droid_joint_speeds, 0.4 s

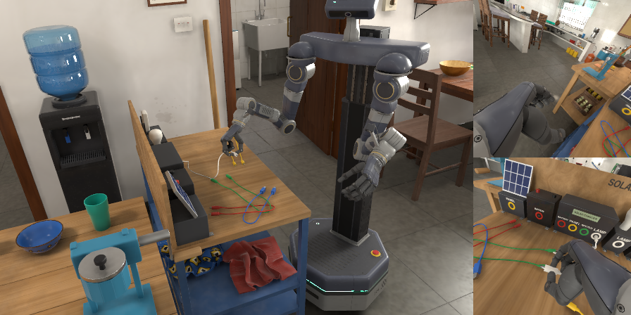R joints 79 20 -66 114 31 -78 26, 470 -251 86, 13 41 -90, 95 -32 0, 1, tips 17 35 106, 19 56 107, 7 45 63, -10 42 56, -22 42 51. L joints 95 -12 -57 126 32 -73 25, 453 271 149, 58 -58 -57, -71 -70 0, 60, tips 15 -9 125, 21 -84 126, 4 -85 125, -12 -85 122, -28 -87 109. Torso joints 563. Base. Camera 1393 815 815, -58 -67 -46, -73 68 -6

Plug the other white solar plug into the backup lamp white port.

[-0.23, 0.05, 0.24, -0.01, -0.72, -0.08, 0.91, 1.00, -0.001, -0.014, 0.010, -0.002, 0.014, 0.012, 0.000, 0.000, 0.000, 0.002, 0.003, -0.002, 0.000, 0.000, 0.000, 0.00, 0.00, 0.00, 0.00, 0.00, 0.00, 0.00, 0.37, 0.000, 0.000, 0.000, 0.000, 0.000, 0.000, 0.000, 0.000, 0.000, 0.000, 0.000, 0.000, 0.000, 0.000, 0.000, 0.000, 0.000, 0.000, 0.000]
